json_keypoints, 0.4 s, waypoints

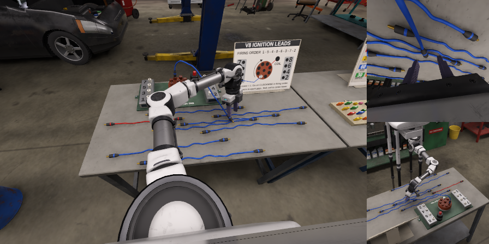R 711 -326 67, -26 -19 -95, 60 -80 0, 46. Base. Head -6 52. Camera 245 -8 611, 61 -6 -79, -11 -99 0
{"arm": {"points": [741.1, -303.3, 180.3, 690.8, -299.7, 66.5, 730.3, -352.8, 66.6]}, "base": [0.0, 0.0, 0.000], "head": [-0.105, 0.906]}

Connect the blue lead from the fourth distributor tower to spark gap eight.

{"arm": {"points": [739.4, -296.3, 141.9, 692.0, -308.3, 30.8, 713.7, -338.1, 30.9]}, "base": [-0.1, -0.1, 0.000]}
